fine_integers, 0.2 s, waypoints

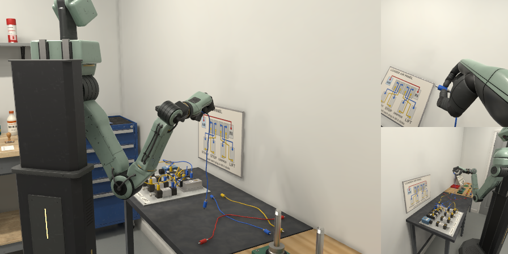R 283 -453 419, 80 -16 -58, 47 -44 77, 1, tips 24 41 128, 24 68 131, 8 54 75, -14 52 67. Base. Camera -1187 -768 651, 95 24 -19, 25 -97 0
28324,-45260,41906,20554,11662,9140,100,2413,4094,12842,2442,6771,13115,824,5437,7515,-1350,5154,6697,0,0,0

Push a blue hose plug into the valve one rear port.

29096,-45319,41959,20552,11666,9135,0,2529,4843,12510,2593,6133,12812,822,5439,7505,-1347,5121,6736,6,5,4
